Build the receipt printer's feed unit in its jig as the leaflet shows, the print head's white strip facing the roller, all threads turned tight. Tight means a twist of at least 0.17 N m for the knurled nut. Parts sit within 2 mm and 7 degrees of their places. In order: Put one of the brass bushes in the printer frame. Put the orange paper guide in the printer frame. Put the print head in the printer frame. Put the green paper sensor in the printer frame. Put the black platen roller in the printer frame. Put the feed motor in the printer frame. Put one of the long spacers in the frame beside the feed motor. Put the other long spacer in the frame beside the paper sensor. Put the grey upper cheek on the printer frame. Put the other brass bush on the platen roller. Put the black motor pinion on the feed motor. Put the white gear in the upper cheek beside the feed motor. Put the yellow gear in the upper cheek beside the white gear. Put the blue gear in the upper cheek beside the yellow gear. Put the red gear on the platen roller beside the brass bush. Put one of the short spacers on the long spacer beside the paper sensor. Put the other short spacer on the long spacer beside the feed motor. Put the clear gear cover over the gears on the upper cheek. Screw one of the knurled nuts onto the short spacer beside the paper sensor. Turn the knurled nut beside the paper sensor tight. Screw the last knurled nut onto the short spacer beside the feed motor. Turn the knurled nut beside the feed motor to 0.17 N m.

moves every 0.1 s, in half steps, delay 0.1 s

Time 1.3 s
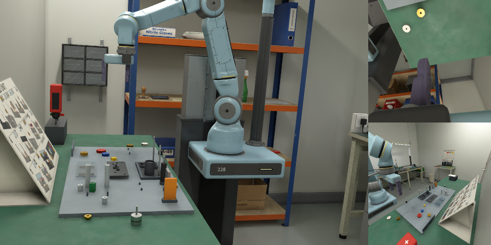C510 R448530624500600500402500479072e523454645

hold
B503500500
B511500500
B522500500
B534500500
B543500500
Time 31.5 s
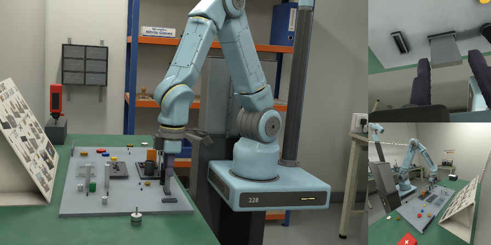C510 R495578499500600501479499598043e525463538

R500508503
hold
hold
R500500500500500500481
hold
hold
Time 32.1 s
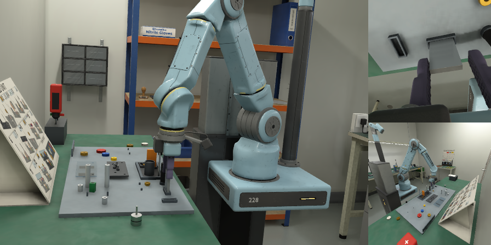C510 R495580499500600501479499598043e525463538

hold
hold
hold
hold
hold
R500478500
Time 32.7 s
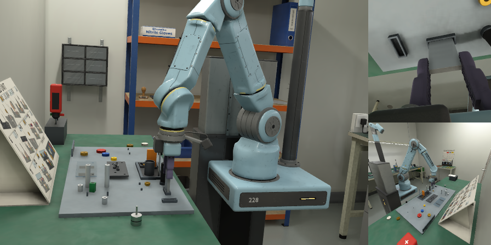C510 R495580499500600501479499598033e525463538

R500450503
R496420511
R489402522
R484394534
R482400544
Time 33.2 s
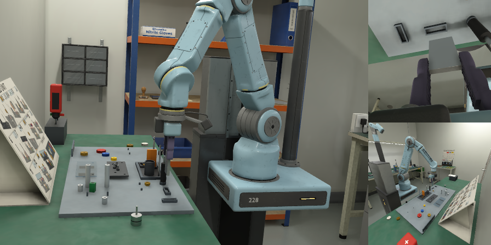C510 R494564502500600500479499598033e533457546

R478424552
R474454560
R467484579
R461504597
R457514605
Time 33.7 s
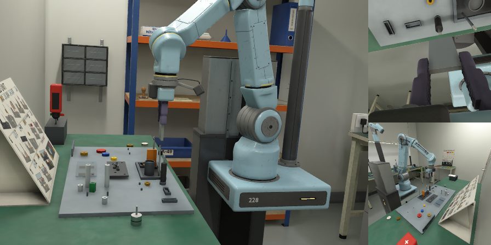C510 R488547517500600500479500598033e544453557

R456518607
R456520607e476502525
R458524600e471504524
R467536576
R479552551
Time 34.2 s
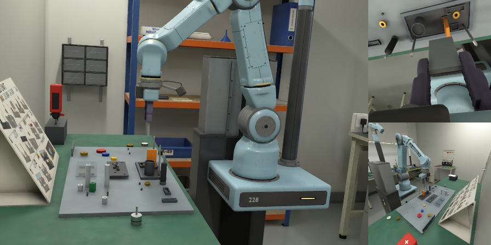C510 R476553545500600500479500598033e540453563

R490574526
R496590511
R497578503
R500554500
R502526499
